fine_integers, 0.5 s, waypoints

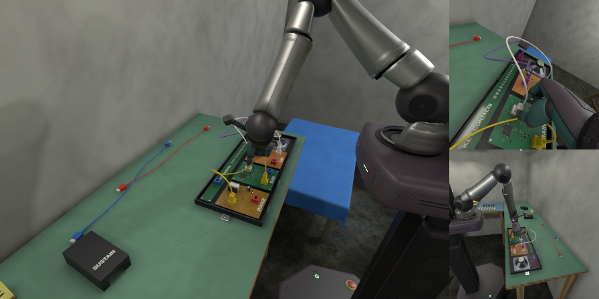R 442 -105 56, 18 -7 -98, -20 -98 3, 5, tips 15 32 124, 16 58 125, 6 45 63, -10 43 56, -22 42 51. Base. Camera 362 635 557, 19 -82 -53, -97 -25 4
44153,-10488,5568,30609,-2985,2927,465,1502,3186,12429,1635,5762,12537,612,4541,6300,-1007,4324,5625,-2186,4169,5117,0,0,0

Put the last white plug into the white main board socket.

44376,-10634,4754,30494,-2602,2831,0,1984,6840,10634,2359,2242,10460,614,4457,6272,-996,4346,5640,-2148,4172,5115,8,6,0
